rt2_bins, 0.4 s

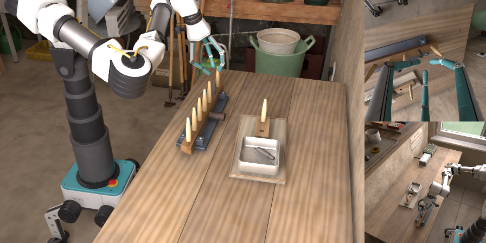R 517 65 152, 29 20 -94, 72 60 35, 30, tips 0 -22 199, 19 10 200, -18 11 199. Base. Camera 675 -1100 735, -19 80 -57, 98 21 -4

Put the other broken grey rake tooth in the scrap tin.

0 128 128 89 128 128 128 211 128 128 128 128 128 128 128 128 128 128 128 128
